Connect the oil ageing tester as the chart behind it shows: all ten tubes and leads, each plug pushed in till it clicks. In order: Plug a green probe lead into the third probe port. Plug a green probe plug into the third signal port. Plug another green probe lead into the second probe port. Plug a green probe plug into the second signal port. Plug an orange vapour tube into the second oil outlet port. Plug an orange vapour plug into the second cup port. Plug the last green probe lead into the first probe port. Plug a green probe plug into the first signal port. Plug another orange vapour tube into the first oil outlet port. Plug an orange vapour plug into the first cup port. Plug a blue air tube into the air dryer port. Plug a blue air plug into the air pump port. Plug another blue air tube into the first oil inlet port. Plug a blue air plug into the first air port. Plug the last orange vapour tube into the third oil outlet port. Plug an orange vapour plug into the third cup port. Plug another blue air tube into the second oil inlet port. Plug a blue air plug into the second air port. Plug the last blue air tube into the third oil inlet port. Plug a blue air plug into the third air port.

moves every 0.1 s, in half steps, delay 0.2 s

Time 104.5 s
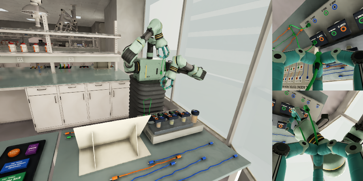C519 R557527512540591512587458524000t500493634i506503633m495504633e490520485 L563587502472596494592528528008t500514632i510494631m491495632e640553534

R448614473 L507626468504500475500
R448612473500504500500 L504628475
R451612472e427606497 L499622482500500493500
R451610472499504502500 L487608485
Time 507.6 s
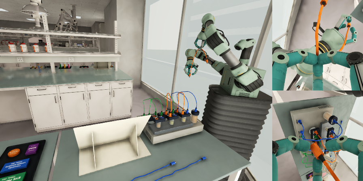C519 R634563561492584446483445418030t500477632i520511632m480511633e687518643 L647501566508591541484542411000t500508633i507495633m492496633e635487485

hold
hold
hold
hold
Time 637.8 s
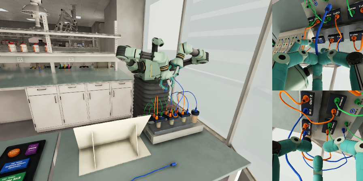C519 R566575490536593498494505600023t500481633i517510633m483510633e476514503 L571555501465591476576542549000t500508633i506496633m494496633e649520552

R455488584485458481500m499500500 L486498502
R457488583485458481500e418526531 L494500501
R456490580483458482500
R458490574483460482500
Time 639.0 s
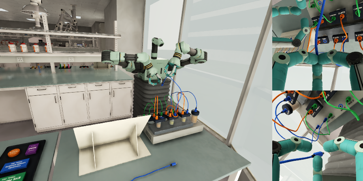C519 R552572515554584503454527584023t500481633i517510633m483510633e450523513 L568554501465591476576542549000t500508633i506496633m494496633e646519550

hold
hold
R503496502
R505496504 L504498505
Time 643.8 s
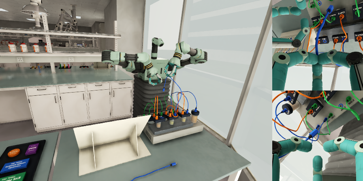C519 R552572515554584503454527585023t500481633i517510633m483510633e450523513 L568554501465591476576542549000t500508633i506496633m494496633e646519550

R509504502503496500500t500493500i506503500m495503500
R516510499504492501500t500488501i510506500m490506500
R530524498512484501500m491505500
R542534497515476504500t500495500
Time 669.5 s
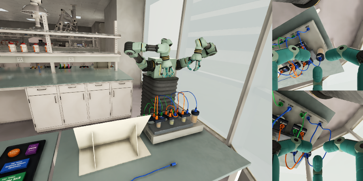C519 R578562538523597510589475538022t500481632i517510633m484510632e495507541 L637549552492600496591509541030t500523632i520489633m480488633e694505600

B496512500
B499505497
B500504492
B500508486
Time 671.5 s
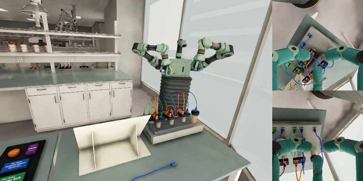C519 R581562564526597497596474489022t500481632i517510633m484510632e511507611 L639549547492600501599508491030t500523632i520489633m480488633e711505559

B505557412
B504558410
B505559408
B505560407
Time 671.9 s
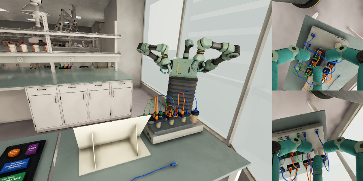C519 R583562574524597491590474466022t500481632i517510633m484510632e527507637 L636549543492600503594508467030t500523632i520489633m480488633e708505537

B505561407
B505561407
B505561406
B506561406
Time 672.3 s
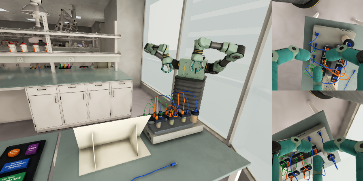C519 R588562584521597485579474444022t500481632i517510633m484510632e550507659 L631549540493600505583508444030t500523632i520489633m480488633e700505516

B505560408
B505559409
B505558410
B505557412
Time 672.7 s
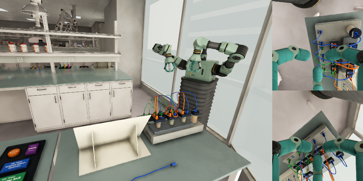C519 R596562591516597480562474425022t500481632i517510633m484510632e578507674 L626549538495600506566508425030t500523632i520489633m480488633e686505497

B504556414
R503498500 B504554417
B504552420
B504550423
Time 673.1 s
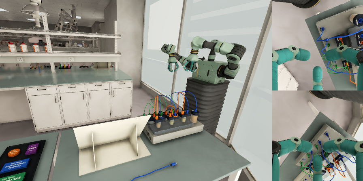C519 R604562597511597477541474413022t500481632i517510633m484510632e607507681 L621549538496600507545508411030t500523632i520489633m480488633e669505484

B503548426
B503545430
B503542435
B503540439
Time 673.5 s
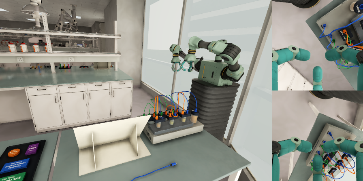C519 R613562600506597475522474406022t500481632i517510633m484510632e632507682 L616549539498600508525508404030t500523632i520489633m480488633e652505476

B502537444
B501534448
B501530454
B501527459
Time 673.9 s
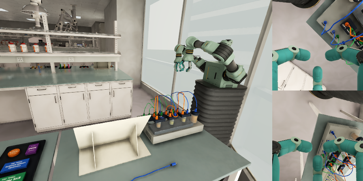C519 R620562601501597474504474403022t500481632i517510633m484510632e652507678 L612549540499600508507508401030t500523632i520489633m480488633e638505472

B501523464
B501520469
B501516475
B500512481
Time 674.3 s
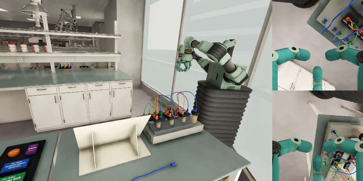C519 R624562601499597475495474403022t500481632i517510633m484510632e664507675 L611549541500600508498508400030t500523632i520489633m480488633e629505471

B500508487
B500505493
hold
hold
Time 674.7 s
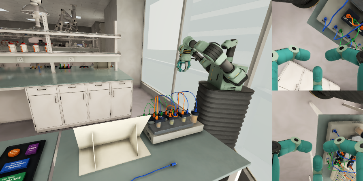C519 R626562601498597475490475404022t500481632i517510633m484510632e669507673 L610549542501600508493508401030t500523632i520489633m480488633e625505470

hold
B499504495
B495514482
B491528464
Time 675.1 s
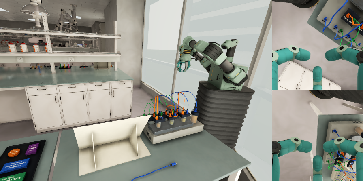C519 R626562601498597474490474404022t500481632i517510633m484510632e669507673 L610549542501600508493508401030t500523632i520489633m480488633e625505470

B487541447
B485550437
B485552435
B486547441
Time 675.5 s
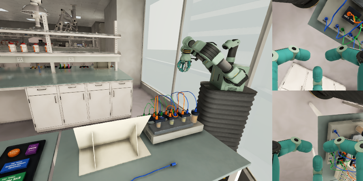C519 R635563599495597475480474406022t500481632i517510633m484510632e688507662 L612549542502600508482508402030t500523632i520489633m480488633e618505466

B489537453
B493522471
hold
hold
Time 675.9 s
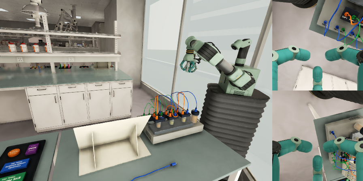C519 R646562589491597477465475410022t500481632i517510633m484510632e706507649 L614549537503600508466509406030t500523632i520489633m480488633e611505466

hold
hold
hold
hold
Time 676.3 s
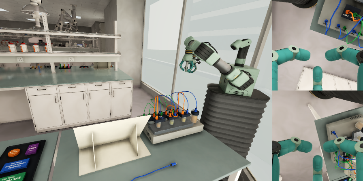C519 R646563593491597476465474410022t500481632i517510633m484510632e707507649 L615550541503600507466508406030t500523632i520489633m480488633e610505466

hold
hold
hold
hold
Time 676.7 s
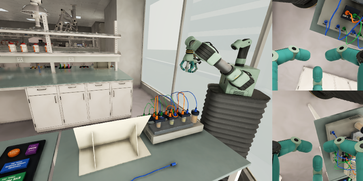C519 R646562591491597476465475410022t500481632i517510633m484510632e707507649 L615549538503600508466509406030t500523632i520489633m480488633e611505466

hold
hold
hold
L496502482500498500500t500504500i504498500m496498500
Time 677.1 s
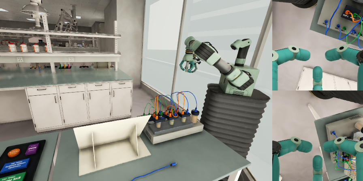C519 R646562592491597476465474410022t500481632i517510633m484510632e707507649 L615549540503600508466508406030t500523632i520489633m480488633e610505466

L490508467500494500500
L479518436500488500500
L468528407497484500500
L459534383497478500500
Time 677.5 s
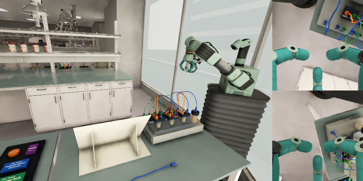C519 R646562592491597476465474410022t500481632i517510633m484510632e707507649 L613551536503600508469508405037t500527632i523487633m477487633e610506462

L456538370497476500500
L457538366497476500500
L457540366497476500500
L456538367496476499500
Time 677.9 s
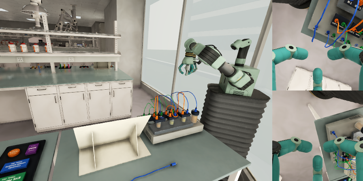C519 R646562591491597476465474410022t500481632i517510633m484510632e707507649 L607556519502600507479507403038t500527632i523487633m476486633e611512444

L454540369496476499500
L454538369496476499500
L457538369497476500500
L457538369497476500500
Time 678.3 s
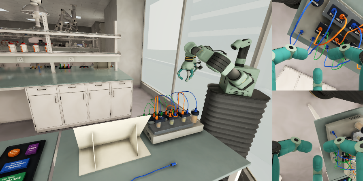C519 R646562591491597476465474410022t500481632i517510633m484510632e707507649 L599562498501600506492506400038t500527632i524487633m476486633e617519426

L456540367497476500500
L454540369496476502500
L454540369496476502500
L456538370494476501500
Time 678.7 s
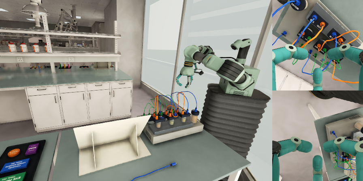C519 R646562591491597476465474410022t500481632i517510633m484510632e707507649 L592569477501600505505505400038t500527632i524487633m476486633e625527411

L456538370496476499500e542532452
L456538370496476499500
L456538370496476502500
L456538370496476502500
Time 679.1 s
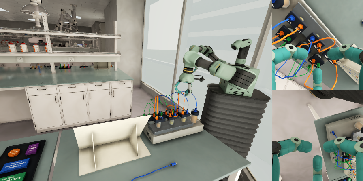C519 R646562591491597476465474410022t500481632i517510633m484510632e707507649 L584576455501600503519503402038t500527632i524487633m476486633e632533402

L456538370496476502500
L456542373496476499500
L459550380496478499500
L465568398497484500500
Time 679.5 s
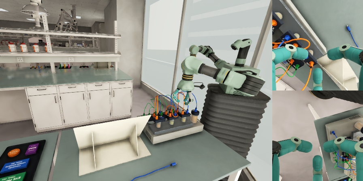C519 R646562591491597476465475410022t500481632i517510633m484510632e707507649 L576583432500600502533502406038t500527632i524487633m476486633e637538398

L472590415496490502500
L480610431
L482622441
L485628448499498502500
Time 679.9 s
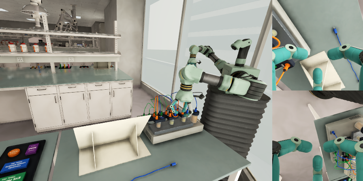C519 R646562591491597476465475410022t500481632i517510633m484510632e707507649 L570597416500600500540500408038t500527632i524487633m476486633e638543396

L485630451e484522511
L485630451
L485630451
L487628452
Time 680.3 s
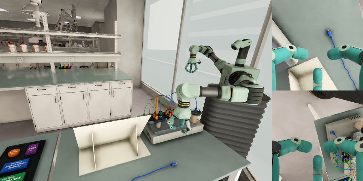C519 R646562591491597476465475410022t500481632i517510633m484510632e707507649 L567618408501600500541500409038t500527632i524487633m476486633e636548397

L487620455
L490596464
L492568474
L497536485
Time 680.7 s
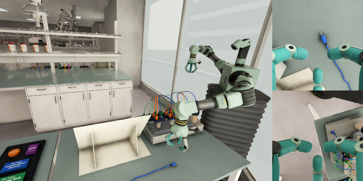C519 R646562591491597476465475410022t500481632i517510633m484510632e707507649 L565636401501600500541500409038t500527632i524487633m476486633e630553401

hold
hold
L503496502
hold
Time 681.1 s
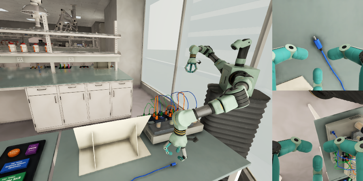C519 R646562591491597476465475410022t500481632i517510633m484510632e707507649 L564644398500600500541500409038t500527632i524487633m476486633e629556403

hold
L502508504
L501520506500502500500
L501544508
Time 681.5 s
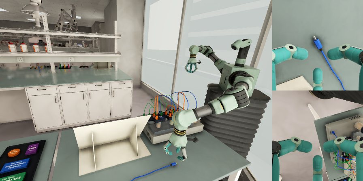C519 R646562591491597476465475410022t500481632i517510633m484510632e707507649 L564644398500600500541500409038t500527632i524487633m476486633e629556403

L501562511500504500500
L501574511
L503572510
L504560505
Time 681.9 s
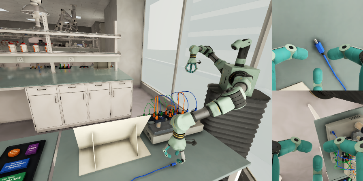C519 R646562591491597476465475410022t500481632i517510633m484510632e707507649 L563653400500600500539500408038t500527632i524487633m476486633e626560406

L503544502
L504528501
L502514501
L502504501
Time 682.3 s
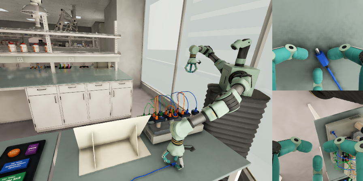C519 R646562591491597476465475410022t500481632i517510633m484510632e707507649 L564662400500600500539500408038t500527632i524487633m476486633e623566409

L503500500500502500500
hold
Li500499500
hold
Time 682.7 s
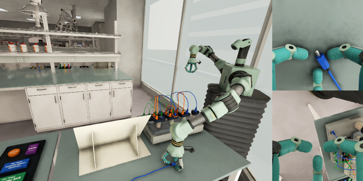C519 R646562591491597476465474410022t500481632i517510633m484510632e707507649 L563662400500600500538500408038t500527632i523487632m477487632e623567410

hold
Lt500495501i496502501m504502501
hold
hold
Lt500497500i496503500m504503500
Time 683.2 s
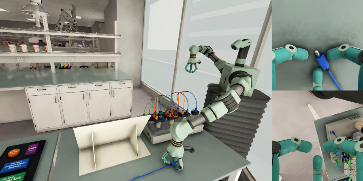C519 R646562591491597476465475410022t500481632i517510633m484510632e706507649 L563662400500600500538500408032t500523633i521488632m479488632e623567410

Lt500497500i496503500m504503500
L503500502t500497500i496503500m504503500
Lt500497500i496502500m504502500
Lt500501500i496502500m500500501
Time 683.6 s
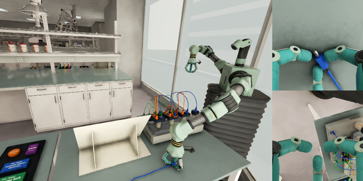C519 R646562591491597476465475410022t500481632i517510633m484510632e706507649 L563663400500600500538500408021t500520632i516491632m484491632e623567410

Li496502500m499499500
Li496502500
Lt500498499i497501498m503502498
Lt500491495i490506492m512507492
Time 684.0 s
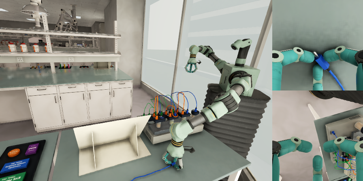C519 R646562591491597476465475410022t500481632i517510633m484510632e706507649 L563663400500600500538500408019t500520632i512493632m484491632e623567410

Lt500485491i484510485m519511485
Lt500486492i485510487m516509488
Lt500490495i492507494m506506497
Lm504507497
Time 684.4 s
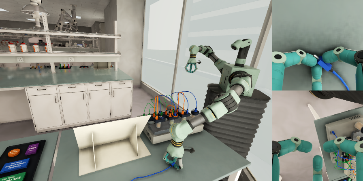C519 R646562591491597476465475410022t500481632i517510633m484510632e707507649 L563663400500600500538500408008t500518631i507494628m493493627e623567410

Lt500490494
Lt500487493i491509493m506509495
hold
Lt500486492i490510492m507510494
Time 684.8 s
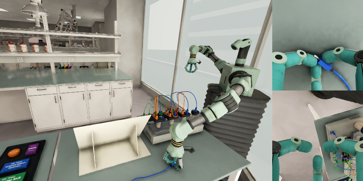C519 R646562591491597476465475410022t500481632i517510633m484510632e707507649 L563663400500600500538500408008t500517631i507494630m493493629e623567410

L504500501t500484490i489512489m509512492
Lt500483488i487513486m511513489
Lt500482487i486513485m511513488
hold
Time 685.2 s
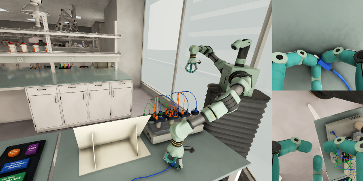C519 R646562591491597476465475410022t500481632i517510633m484510632e707507649 L563663400500600500538500408007t500517632i507494630m494493629e623567410

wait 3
Li487514486m510514489
hold
hold
L508494503
L518486506
L533474513
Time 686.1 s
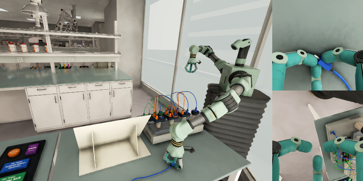C519 R646562591491597476465475410022t500481632i517510633m484510632e706507649 L563663400500600500538500408007t500517631i506495630m493493629e623567410

L548462519t500485489i492512490m505512493
L564460529502498501500t500486490i494511492m503511495
L576466533t500485489
L586478539
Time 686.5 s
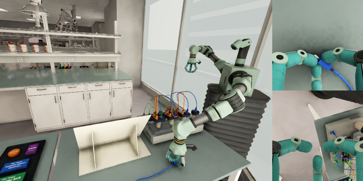C519 R646562591491597476465475410022t500481632i517510633m484510632e707507649 L571658403500600500539500408007t500517632i506495630m493493630e629561403

L591488540500500500500
L594494542
L597498542t500484488i494512492m503512495
L595496543
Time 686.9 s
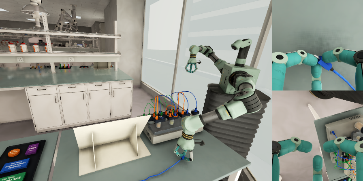C519 R646562591491597476465475410022t500481632i517510633m484510632e707507649 L583656409500600500539500408007t500517632i507495630m493493630e640557394

L598496543t500483487i493512491m503512494
L595496543
L592500541t500482486i492513490m504513493
L577508534
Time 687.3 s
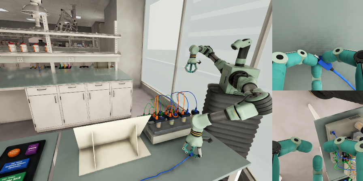C519 R646562591491597476465475410022t500481632i517510633m484510632e706507649 L598656415500600500539500408007t500517632i507495630m493493630e650556389

L559516525
L536518515
L518518509i491514489m505514492
L506510505
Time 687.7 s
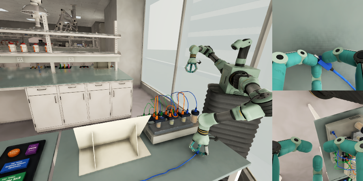C519 R646562591491597476465475410022t500481632i517510633m484510632e706507649 L609659420500600500539500408007t500517632i507495630m493493630e654556387

hold
Li491514488m505515491
Li490515488m506515491
hold
